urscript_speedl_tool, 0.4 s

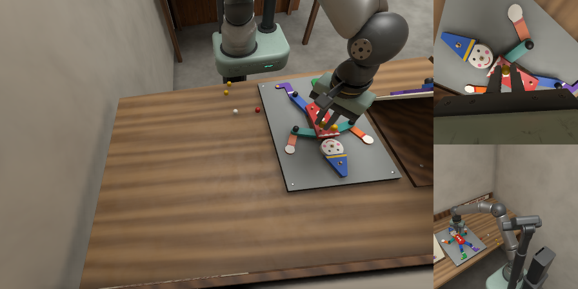R 238 438 309, 0 100 0, -70 -1 72, 15. Camera 517, -8 86 51, 100 9 0

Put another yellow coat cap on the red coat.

speedl(in_tool([-0.006, -0.009, 0.012, 0.00, 0.00, 0.00]), a=5)
rq_move(255)
